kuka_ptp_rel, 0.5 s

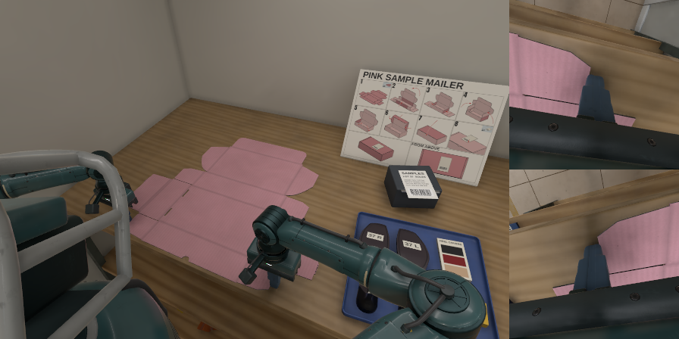R joints 100 39 -102 120 94 -82 80, 372 -124 12, -1 -1 -100, 0 100 -1, 0. L joints 117 79 -120 118 92 -84 38, 371 363 12, 0 1 -100, 0 100 1, 0. Torso joints 299. Base. Camera 22 -297 695, 66 38 -64, 45 -89 -6

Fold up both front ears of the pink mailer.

L: PTP_REL {A1 1.04, A2 -0.15, A3 1.23, A4 0.23, A5 1.27, A6 -1.82, A7 0.29}
